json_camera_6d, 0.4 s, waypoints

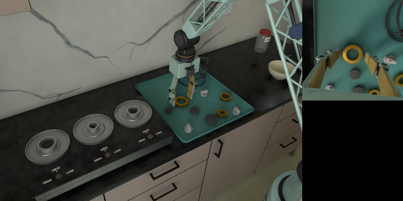R 156 -14 1319, 1 76 65, 87 -33 37, 96. Camera 1737, -1 -76 -65
{"arm": {"position": [0.156, -0.014, 1.319], "rotation": [-0.494, -0.559, 0.666, 0.870, -0.325, 0.372], "gripper": 0.096}}

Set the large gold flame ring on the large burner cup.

{"arm": {"position": [0.156, -0.009, 1.323], "rotation": [-0.494, -0.561, 0.665, 0.870, -0.324, 0.372], "gripper": 0.096}}
